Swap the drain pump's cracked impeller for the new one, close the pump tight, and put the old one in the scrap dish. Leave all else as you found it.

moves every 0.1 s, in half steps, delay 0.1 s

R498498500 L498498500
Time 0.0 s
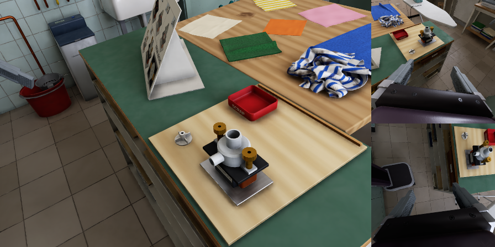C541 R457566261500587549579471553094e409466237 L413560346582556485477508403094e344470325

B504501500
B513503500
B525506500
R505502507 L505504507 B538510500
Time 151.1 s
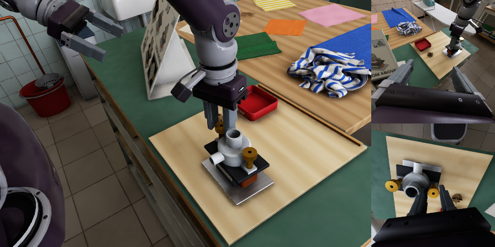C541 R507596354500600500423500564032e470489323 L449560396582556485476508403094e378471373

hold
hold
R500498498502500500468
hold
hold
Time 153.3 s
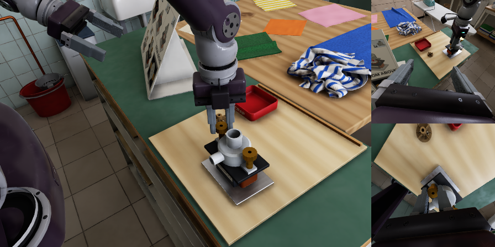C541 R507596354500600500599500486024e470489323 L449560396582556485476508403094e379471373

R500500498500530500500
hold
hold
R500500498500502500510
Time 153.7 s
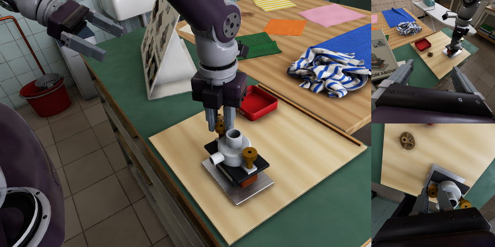C541 R507597354500600500591500458026e470489323 L449560396582556485476508403094e379471373

hold
hold
hold
R498494498
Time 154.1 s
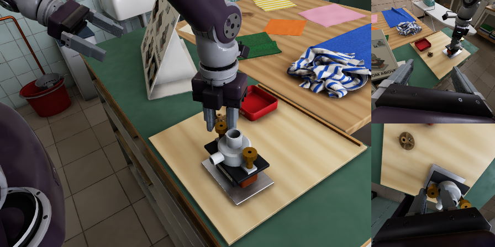C541 R507597354499600500590500457036e470489323 L449560396582556485476508403094e379471373

R498480498
R499466506504500497500
R498470539521492494500
R498484575541484491500
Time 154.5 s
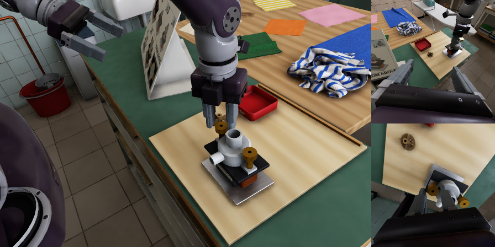C541 R508593354500600501590500457036e469487321 L449560396582556485476508403094e378471373

R500498597555480487500
R501506605558480484500
R503522603558482480500
R504536595555484479500
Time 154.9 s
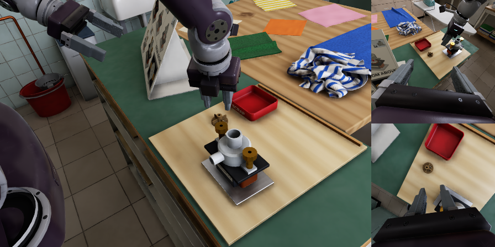C541 R507592374506594535595505470036e467489321 L449560396582556485476508403094e379471373

R503550568544488483500
R501556542528494487500
R499546520517498493500
R499530506508498497500
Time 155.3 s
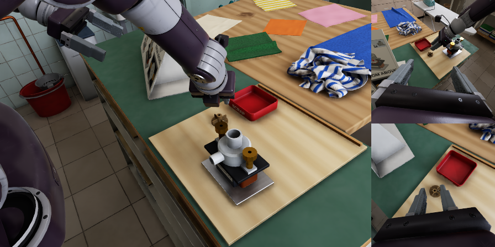C541 R508601388511579560598502479036e466506322 L449560396582556485476508403094e378471373

R498514500
R498506498
hold
R500500498
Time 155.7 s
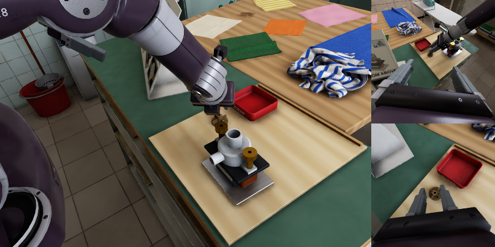C541 R508607390512576564598500481036e466511322 L449560396582556485476508403094e378471373

hold
hold
R500518510
R503536518
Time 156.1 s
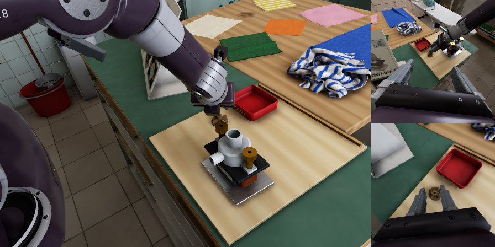C541 R508607390512576564598500481036e467512322 L449560396582556485476508403094e379471373

R502540514
R501530504
R500518498
R498510498
